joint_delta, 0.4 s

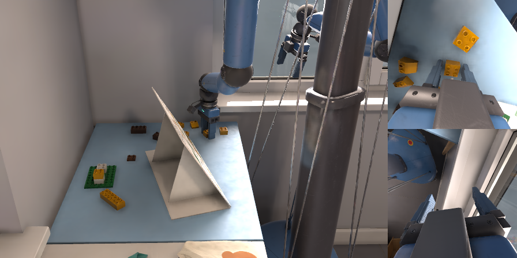R joints -13 -36 143 0 -93 -73, 260 -173 1008, 24 6 -97, 97 -7 24, 94. L joints -16 -3 73 -1 -71 -78, 370 134 753, 0 1 -100, -100 7 0, 48. Torso joints 819. Base. Camera -887 974 1570, 75 -46 -47, -53 -85 -1

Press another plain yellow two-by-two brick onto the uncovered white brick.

R500499500500500500500 L500493524500482500500 B500500500
